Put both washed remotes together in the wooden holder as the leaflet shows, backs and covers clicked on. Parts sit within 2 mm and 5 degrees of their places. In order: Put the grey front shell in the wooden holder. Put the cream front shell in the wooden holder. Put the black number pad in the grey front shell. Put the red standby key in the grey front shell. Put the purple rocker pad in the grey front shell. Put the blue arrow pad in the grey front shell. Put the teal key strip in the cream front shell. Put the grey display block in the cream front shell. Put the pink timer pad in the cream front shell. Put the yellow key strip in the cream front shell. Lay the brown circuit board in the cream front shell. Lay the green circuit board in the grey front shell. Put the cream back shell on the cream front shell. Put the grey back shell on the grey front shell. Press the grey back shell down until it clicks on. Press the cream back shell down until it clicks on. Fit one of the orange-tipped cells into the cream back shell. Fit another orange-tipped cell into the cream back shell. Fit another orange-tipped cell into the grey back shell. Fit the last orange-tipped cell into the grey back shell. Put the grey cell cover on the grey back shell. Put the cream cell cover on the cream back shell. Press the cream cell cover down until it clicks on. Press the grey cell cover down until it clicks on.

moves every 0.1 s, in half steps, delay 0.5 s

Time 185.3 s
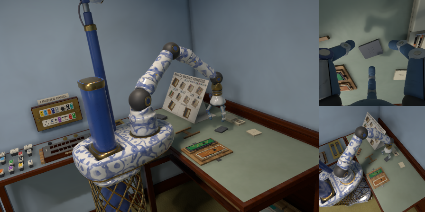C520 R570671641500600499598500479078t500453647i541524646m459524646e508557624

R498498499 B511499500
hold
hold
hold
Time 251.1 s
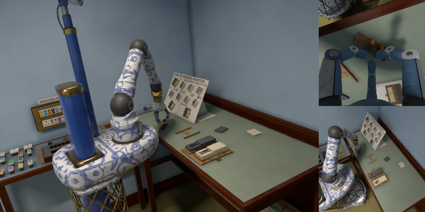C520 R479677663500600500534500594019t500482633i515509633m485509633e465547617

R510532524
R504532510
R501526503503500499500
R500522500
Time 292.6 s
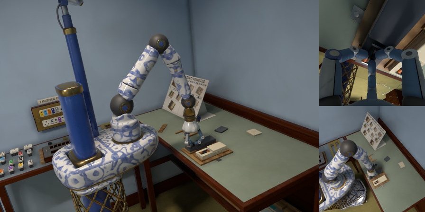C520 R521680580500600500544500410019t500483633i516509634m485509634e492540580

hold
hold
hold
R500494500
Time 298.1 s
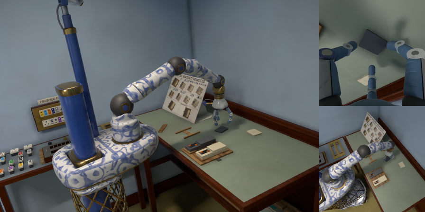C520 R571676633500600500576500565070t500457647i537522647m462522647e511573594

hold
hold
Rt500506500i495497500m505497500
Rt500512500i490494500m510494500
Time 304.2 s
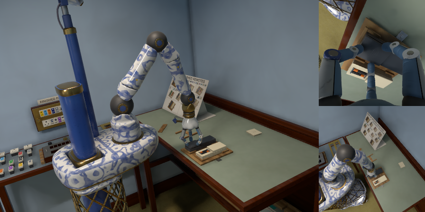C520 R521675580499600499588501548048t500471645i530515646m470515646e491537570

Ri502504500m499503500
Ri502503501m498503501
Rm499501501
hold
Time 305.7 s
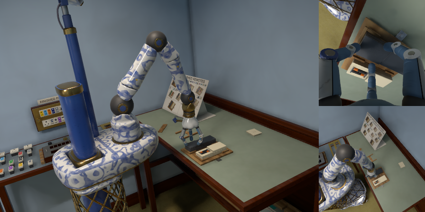C520 R521673580500600499588501548057t500464647i531518646m468518647e488535569

R621500533502434501500e569556481
R624502535501434498500
R626500536501434498500
R624500535501434498500
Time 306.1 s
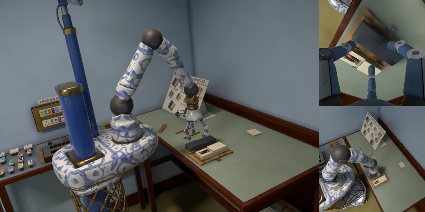C520 R532665583499600499574501568074t500454646i539523647m461522646e490535566

R622500534501434498500
R620502535502436496500
R605502533502444496500
R586502527501452498500
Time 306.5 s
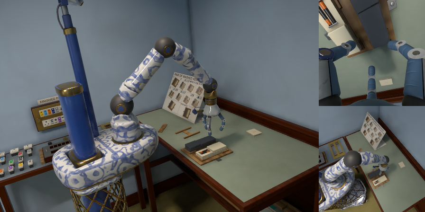C520 R557664590499600499534501594075t500454647i539523647m460522646e505549563

R561500519501464498500
R538500512501478498500
R519500506501488498500
R507502503
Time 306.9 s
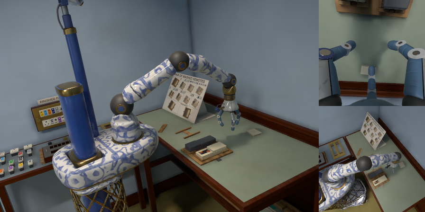C520 R582664596499600500489500599075t500454647i539523647m460522646e517569566

hold
hold
hold
B503500500
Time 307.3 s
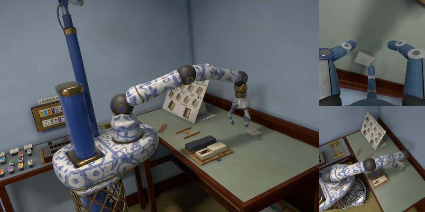C520 R594664599499600500467500594075t500454647i539523647m460522646e521581571

B510499500
B519498500
B527498501
R502500501 B533498501
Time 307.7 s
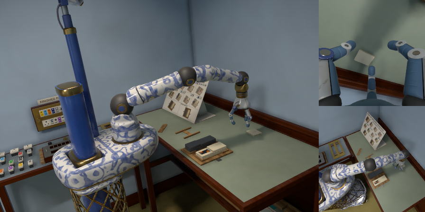C520 R594665599499600500465500594075t500454647i539523647m460522646e521582571

B534497501
B532497501
B526498501
B518499500
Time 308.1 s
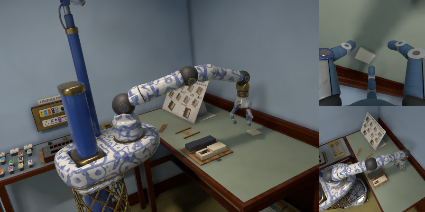C520 R599665602499600500466500594075t500454647i539523647m460522646e527581574

B508500500
hold
hold
hold
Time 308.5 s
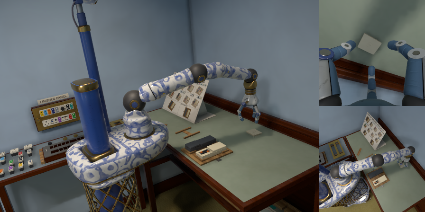C520 R611665609499600500465500594075t500454647i539523647m460522646e539582581

hold
R500512500
R500528500
R501550498
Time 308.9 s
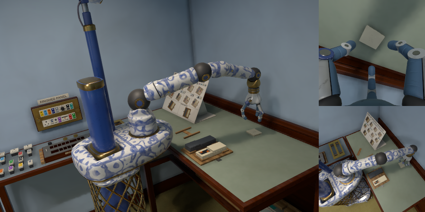C520 R614664611499600500465500594075t500454647i539523647m460522646e540582582

R501564498
R501568498501502498500
R501564498
R501548498
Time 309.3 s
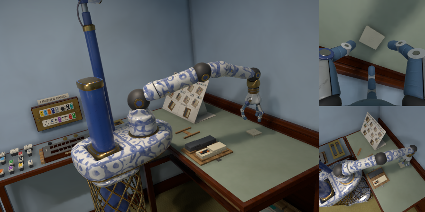C520 R614666611499600500465500594075t500454647i539523647m460522646e541583583

R502532501
R500514500
hold
hold
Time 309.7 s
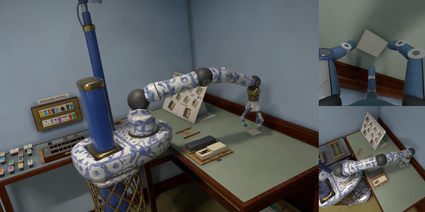C520 R614679611500600500466500594075t500454647i539523647m460522646e542591583

R500500500t500503500i498498500m502499500
Rt500508500i493496500m507496500
Rt500512500i490494500m510495500
Rt500512500i490494500m510495500
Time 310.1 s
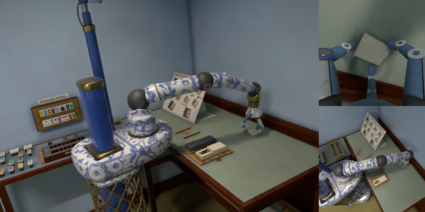C520 R614685611500600500466500594075t500454647i539523647m460522646e542594583

Rt500505500i496498500
Rt500501499i496498498m503498499
Rt500503498i493496497m507496498
Rt500505498i492496497m508496497
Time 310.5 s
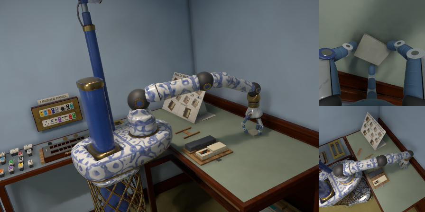C520 R614685611500600500466500594062t500461647i534520647m465520646e542594583

Ri491496498m509496498
hold
hold
R500500500
hold
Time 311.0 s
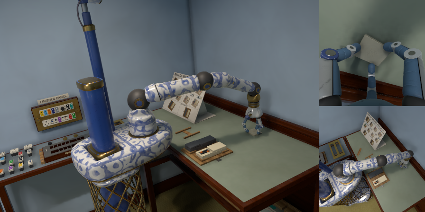C520 R614685611500600500466500594053t500468645i531516646m468517646e542593583

R500498500
R500496500
hold
R500494500
R500488500
R500482500
R500480500
R498484499
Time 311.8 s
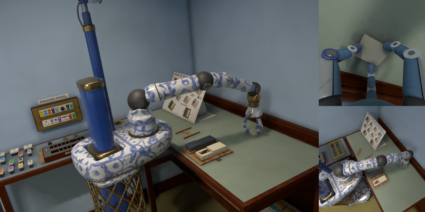C520 R614685611500600500466500594053t500468645i531516646m468517646e542593583

R498490499
hold
hold
hold
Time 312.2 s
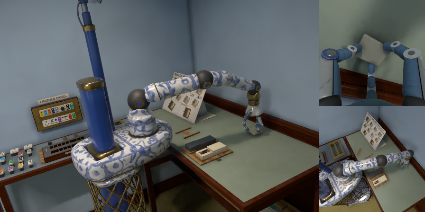C520 R614682611500600500466500594053t500468645i531516646m468517646e542591583

R500486500500502500500
R497470497500504500500
R489448491500510500500
R475430483500518500500
R444434463499532502500
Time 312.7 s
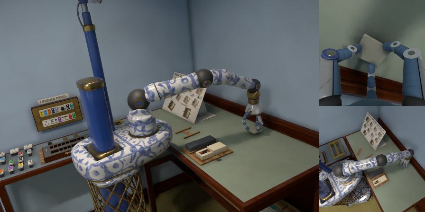C520 R614680611500600500466500594053t500468645i531516646m468517646e542590583

R414452442499546502500
R395476430499554502500
R388492427499554502500
R386500426499554502500
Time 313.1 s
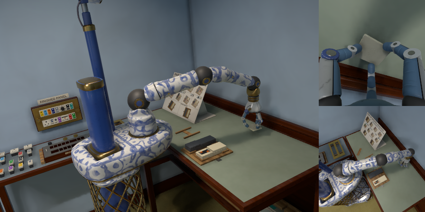C520 R612673610500600500471500596053t500468645i531516646m468517646e540579580

R386500426501556503500
R386500426501556503500
R386500426499556502500
R385500428499556502500
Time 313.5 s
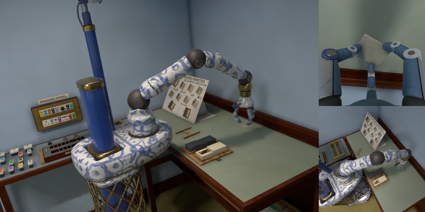C520 R594664598501600500504500600053t500468645i531516646m468517646e529555571

R388500427499556502500
R389502428501554503500
R394508432501552503500
R411520443499546502500
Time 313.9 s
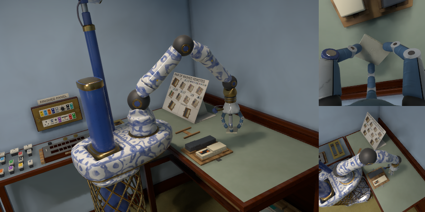C520 R571664583501600500542500591053t500468645i531516646m468517646e515539566

R431530458499538502500
R457530473499526502500
R478522484499514502500
R492512494499506502500
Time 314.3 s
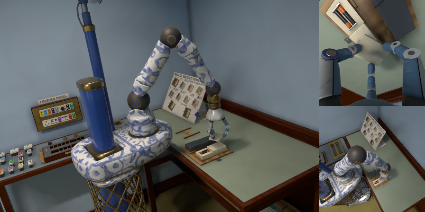C520 R547664568501600500574499567053t500468645i531516646m468517646e503531563

hold
hold
R500500500
hold
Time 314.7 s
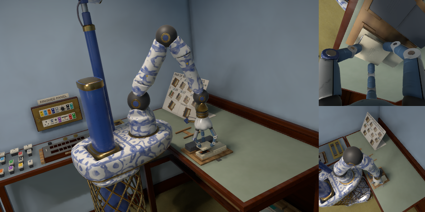C520 R534670560500600500588500547053t500468645i531516646m468517646e504531561

R498504499
R496508498
R496510498
R498510499
R498512499
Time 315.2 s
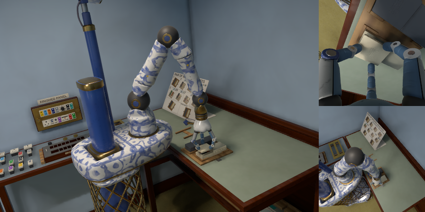C520 R534671559500600500589500546053t500468645i531516646m468517646e504532561

R500512500
R502508501
R503504499
R503502499
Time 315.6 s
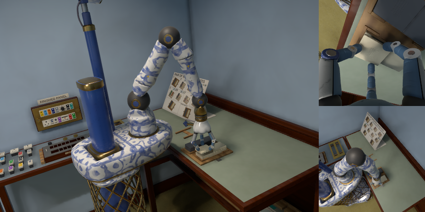C520 R533673559500600500589500546053t500468645i531516646m468517646e506533561

hold
R502502501
R500502500
R500502500t500501500i492498498m507498498
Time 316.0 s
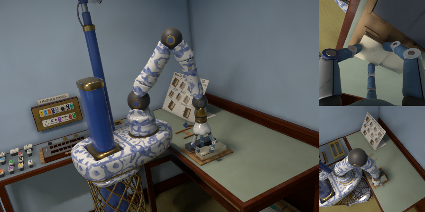C520 R533675559500600500589500546053t500468645i531516646m468517646e508534561

Rt500498500i496500499m504500499
Rt500494501i501502500m500502500
Rt500493501i502503500m499503500
Ri502504500
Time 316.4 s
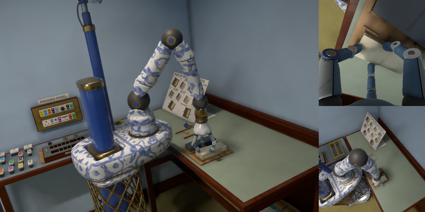C520 R534675559500600500589500546053t500468645i532516646m468516646e508535561

Rm498503501
Ri501501500m499501500
hold
hold
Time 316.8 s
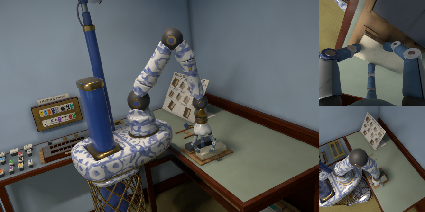C520 R534676559500600500589500546057t500464646i532517646m468517646e508535561

hold
R500498500
R500494500
R500492500
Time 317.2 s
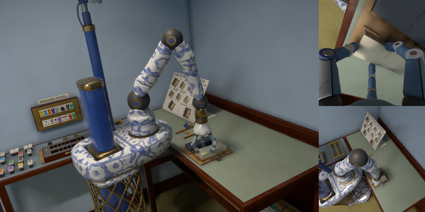C520 R534676559500600500589500546061t500461646i534520646m467519646e508535561

R500492500
R500492500
R500494500t500502500i498499500m502499500
R500494500t500508500i493496500m507496500
R500494500t500511500i490494500m510494500
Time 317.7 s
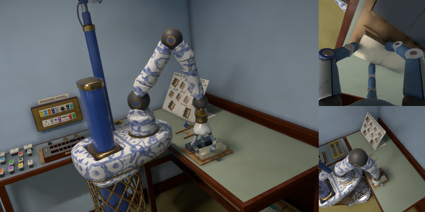C520 R534675559500600500589500546061t500461646i534519646m467519646e508534561

R502498501t500511500i490494500m509494500
R502502501500502500500t500502499i497498499m503498499
R502504501t500501500i499500500m501500500
R500504500t500501500i499500500m501500500
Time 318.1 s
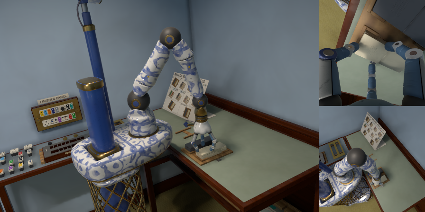C520 R534673559500600500589500546057t500464646i532518646m469518646e506533561

R500508500t500505499i494497499m505497499
R500510500t500501501i500499501m501500501
R500512500t500501500i499499500m501499500
R500512500t500504499i496497498m505497498
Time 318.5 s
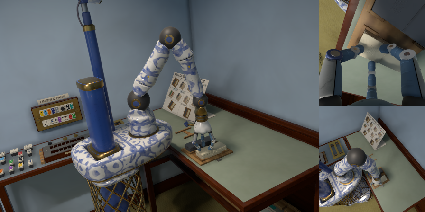C520 R534673559500600500589500545040t500472646i524514646m476514646e507533561

R500516500t500500501i500500501m500500501
R500520500500502500500t500501500i498499500m502499500
R500524500t500504499i495497499m505497499
R502526501t500506498i492495497m507495497
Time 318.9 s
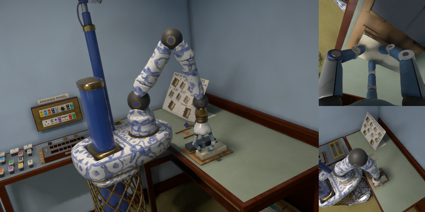C520 R534675559500600500589500545034t500475646i522512646m478513646e508534561

R502526501
hold
R505514504i499499500
R507504505
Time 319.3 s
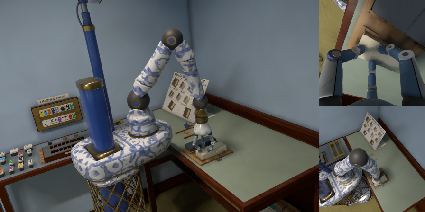C520 R534676559500600500590500544032t500475645i521512645m480512645e509535561

R505492504m500500501
R504484502t500496503i509505504m491505504
R500480500
R500484500
